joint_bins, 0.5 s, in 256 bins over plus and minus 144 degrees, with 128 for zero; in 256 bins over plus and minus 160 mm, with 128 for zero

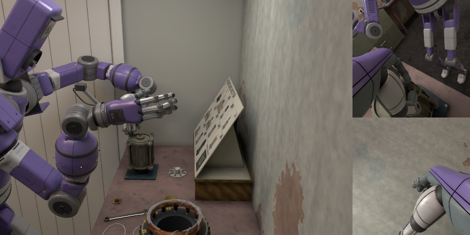R joints 60 -3 15 136 8 -70 79, 545 -237 489, 83 53 18, 52 -85 10, 96, tips 15 -12 123, 21 106 124, 4 106 125, -13 107 122. L joints 125 57 -114 85 134 -86 -105, 442 272 165, -1 1 -100, 58 82 0, 9, tips 18 -29 107, 17 -64 108, 6 -43 73, -10 -40 65. Torso joints 449. Base. Camera 525 -1099 747, 7 93 -35, 100 -8 0

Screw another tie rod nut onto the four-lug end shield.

128 128 128 128 128 128 128 255 128 128 128 128 128 128 128 128 128 128 128 128 135 144 123 148 113 157 179 24 128 128 128 128 128 128 128 128 128 128 128 128 127 128 128 128
